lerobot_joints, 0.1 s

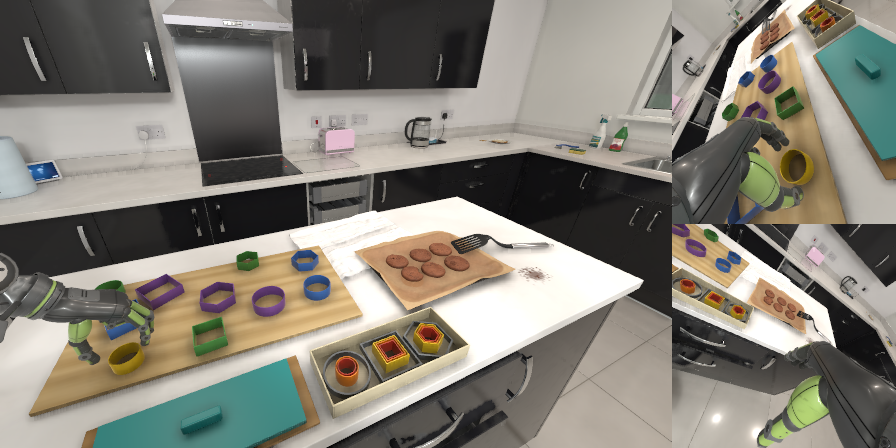R joints 84 55 -41 106 -88 96 -170, 448 -230 1198, 0 0 -100, 76 65 0, 96, tips 15 -12 123, 21 106 124, 4 106 125, -13 107 122, -28 104 102. L joints 108 130 -93 104 108 -77 -48, 199 571 1005, 0 1 -100, -93 37 0, 60, tips 15 -9 124, 24 -84 125, 7 -85 126, -10 -40 66, -21 -39 60. Torso joints 441. Base. Camera 99 49 1439, 76 46 -46, 52 -86 0
{"right_j1.pos": 83.6, "right_j2.pos": 54.6, "right_j3.pos": -41.4, "right_j4.pos": 105.9, "right_j5.pos": -88.0, "right_j6.pos": 96.1, "right_j7.pos": -170.1, "right_grip.pos": 100, "right_thumb_x.pos": 14.9, "right_thumb_y.pos": -12.1, "right_thumb_z.pos": 123.1, "right_index_x.pos": 21.1, "right_index_y.pos": 105.7, "right_index_z.pos": 124.2, "right_middle_x.pos": 4.0, "right_middle_y.pos": 106.3, "right_middle_z.pos": 125.3, "right_ring_x.pos": -12.5, "right_ring_y.pos": 106.7, "right_ring_z.pos": 121.6, "right_little_x.pos": -28.1, "right_little_y.pos": 104.4, "right_little_z.pos": 102.2, "left_j1.pos": 107.6, "left_j2.pos": 130.1, "left_j3.pos": -93.5, "left_j4.pos": 104.0, "left_j5.pos": 108.4, "left_j6.pos": -77.3, "left_j7.pos": -48.4, "left_grip.pos": 62, "left_thumb_x.pos": 14.7, "left_thumb_y.pos": -9.3, "left_thumb_z.pos": 124.3, "left_index_x.pos": 24.0, "left_index_y.pos": -83.9, "left_index_z.pos": 125.4, "left_middle_x.pos": 6.6, "left_middle_y.pos": -84.5, "left_middle_z.pos": 125.6, "left_ring_x.pos": -10.0, "left_ring_y.pos": -40.4, "left_ring_z.pos": 66.1, "left_little_x.pos": -21.4, "left_little_y.pos": -39.0, "left_little_z.pos": 59.5, "t1.pos": 440.7, "forward.pos": 0.0, "left.pos": 0.0, "turn_left.pos": 0.0}

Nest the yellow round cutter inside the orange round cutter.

{"right_j1.pos": 83.6, "right_j2.pos": 54.6, "right_j3.pos": -41.4, "right_j4.pos": 105.9, "right_j5.pos": -88.0, "right_j6.pos": 96.1, "right_j7.pos": -170.1, "right_grip.pos": 100, "right_thumb_x.pos": 14.9, "right_thumb_y.pos": -12.0, "right_thumb_z.pos": 123.1, "right_index_x.pos": 21.1, "right_index_y.pos": 105.6, "right_index_z.pos": 124.3, "right_middle_x.pos": 3.9, "right_middle_y.pos": 106.3, "right_middle_z.pos": 125.3, "right_ring_x.pos": -12.6, "right_ring_y.pos": 106.7, "right_ring_z.pos": 121.6, "right_little_x.pos": -28.2, "right_little_y.pos": 104.3, "right_little_z.pos": 102.2, "left_j1.pos": 107.9, "left_j2.pos": 130.5, "left_j3.pos": -95.8, "left_j4.pos": 103.9, "left_j5.pos": 107.9, "left_j6.pos": -75.5, "left_j7.pos": -49.4, "left_grip.pos": 61, "left_thumb_x.pos": 14.7, "left_thumb_y.pos": -12.2, "left_thumb_z.pos": 124.3, "left_index_x.pos": 24.0, "left_index_y.pos": -81.0, "left_index_z.pos": 125.4, "left_middle_x.pos": 6.6, "left_middle_y.pos": -81.5, "left_middle_z.pos": 125.6, "left_ring_x.pos": -10.0, "left_ring_y.pos": -40.2, "left_ring_z.pos": 65.8, "left_little_x.pos": -21.1, "left_little_y.pos": -39.1, "left_little_z.pos": 58.9, "t1.pos": 440.7, "forward.pos": -0.2, "left.pos": 0.0, "turn_left.pos": 0.0}
